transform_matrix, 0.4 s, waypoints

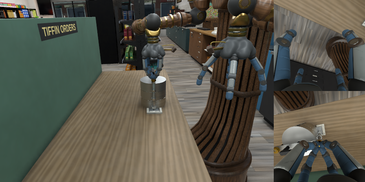R 562 162 224, 0 0 -100, 94 33 0, 7, tips 0 -13 180, 12 1 179, -1 13 179, -13 0 180. L 377 539 278, 0 0 -100, 79 -61 0, 195, tips 0 110 179, 110 0 179, 0 -110 179, -110 0 179. Base. Camera 863 1109 537, -19 -91 -38, -97 23 -5
right matrix: -0.328 0.945 -0.001 0.562 0.945 0.328 0.001 0.162 0.001 -0.001 -1.000 0.224; gripper: 0.007; thumb: 0.000 -0.013 0.180; index: 0.012 0.001 0.179; middle: -0.001 0.013 0.179; ring: -0.013 0.000 0.180
left matrix: 0.607 0.795 -0.002 0.377 0.795 -0.607 -0.002 0.539 -0.003 0.000 -1.000 0.278; gripper: 0.195; thumb: 0.000 0.110 0.179; index: 0.110 0.000 0.179; middle: 0.000 -0.110 0.179; ring: -0.110 0.000 0.179
base: 0.000 0.000 0.000

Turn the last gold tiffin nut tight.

right matrix: -0.889 0.458 -0.001 0.561 0.458 0.889 0.004 0.163 0.003 0.003 -1.000 0.225; gripper: 0.004; thumb: 0.000 -0.012 0.178; index: 0.011 0.000 0.179; middle: -0.001 0.012 0.179; ring: -0.011 -0.001 0.179
left matrix: 0.607 0.794 -0.002 0.377 0.794 -0.607 -0.001 0.539 -0.002 -0.001 -1.000 0.278
